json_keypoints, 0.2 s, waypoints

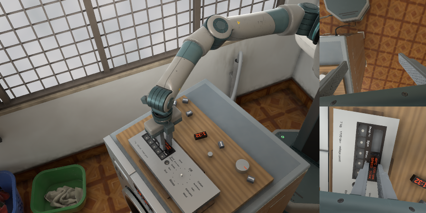R 804 -285 67, 0 0 -100, -100 9 0, 20. L 509 262 268, 0 0 -100, 0 100 0, 128. Camera 1179 242 1049, -37 -53 -76, -76 64 -8
{"right": {"points": [803.4, -285.2, 187.1, 823.4, -286.5, 67.1, 783.7, -282.9, 67.1]}, "left": {"points": [509.6, 261.9, 387.6, 509.2, 335.8, 267.6, 509.4, 187.8, 267.7]}}

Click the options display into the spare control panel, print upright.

{"right": {"points": [803.9, -284.9, 185.9, 814.2, -285.3, 65.9, 794.0, -283.4, 65.9]}, "left": {"points": [509.5, 261.9, 387.6, 509.3, 336.0, 267.6, 509.5, 188.0, 267.5]}}
